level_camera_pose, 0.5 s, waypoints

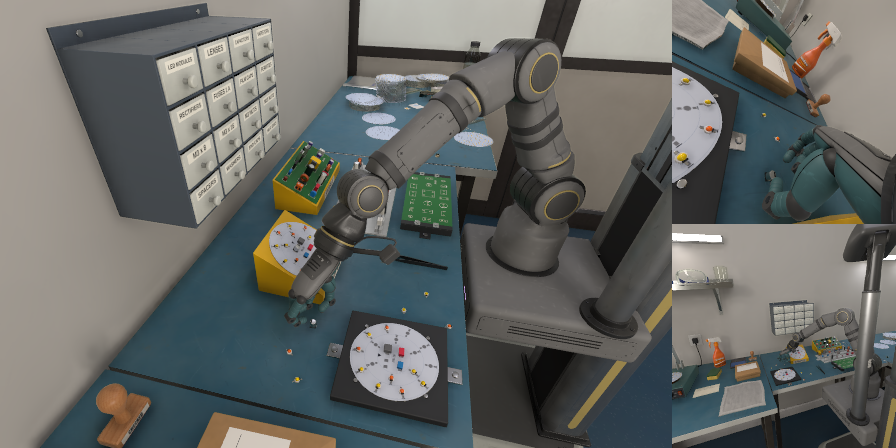R -32 467 399, 0 100 0, -78 0 -63, 14, tips 14 21 91, 14 58 92, 5 36 62. Base. Camera 488, 1 58 82, 100 -1 0
R492617350500600500422500437014t500500500i500500500m500500500 B500500500

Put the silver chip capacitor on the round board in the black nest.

R491618350500600500423500436014i499501499m500500499
